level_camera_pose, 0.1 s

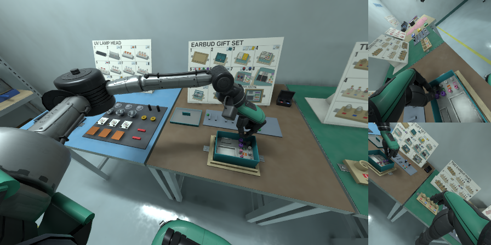R 471 191 -41, 0 100 0, 15 0 99, 96, tips 15 -12 123, 21 106 124, 4 106 125, -13 107 122, -28 104 102. L 181 348 261, 0 100 -1, -99 0 17, 0, tips 15 -41 125, 17 -52 126, 6 -44 71, -10 -41 63, -21 -40 57. Base. Camera 426, -5 72 69, 100 8 0
R618548240500600500515500599096t500500500i500500500m500500500r500500500l500500500 L545587315500600499401500517000t500500500i500500500m500500500r500500500l500500500 B500500500

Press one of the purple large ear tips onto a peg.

L545590315500600499401500516000t501495498i501505498m500500499r499500498l500500499
